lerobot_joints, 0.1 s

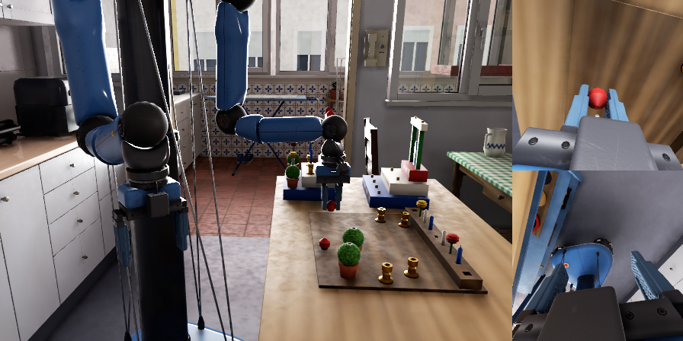R joints 0 8 101 0 -109 0, 480 -216 166, 0 0 -100, 0 -100 0, 94. L joints 31 -11 106 0 -94 111, 329 366 78, 1 0 -100, 60 80 1, 27. Torso joints 830. Base. Camera 1123 -431 495, -80 54 -27, 56 83 0
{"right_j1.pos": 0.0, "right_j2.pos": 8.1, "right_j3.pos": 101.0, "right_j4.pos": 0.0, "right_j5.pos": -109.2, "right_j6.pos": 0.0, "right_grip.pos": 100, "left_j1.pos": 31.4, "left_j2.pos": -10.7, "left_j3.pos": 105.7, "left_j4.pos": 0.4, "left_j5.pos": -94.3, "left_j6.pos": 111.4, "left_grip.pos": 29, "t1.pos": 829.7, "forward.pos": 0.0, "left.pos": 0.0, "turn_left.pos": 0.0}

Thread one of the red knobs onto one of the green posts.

{"right_j1.pos": 0.0, "right_j2.pos": 8.2, "right_j3.pos": 101.0, "right_j4.pos": 0.0, "right_j5.pos": -109.2, "right_j6.pos": 0.0, "right_grip.pos": 100, "left_j1.pos": 38.7, "left_j2.pos": -8.0, "left_j3.pos": 108.7, "left_j4.pos": 0.0, "left_j5.pos": -99.2, "left_j6.pos": 103.6, "left_grip.pos": 0, "t1.pos": 829.7, "forward.pos": 0.0, "left.pos": 0.0, "turn_left.pos": 0.0}
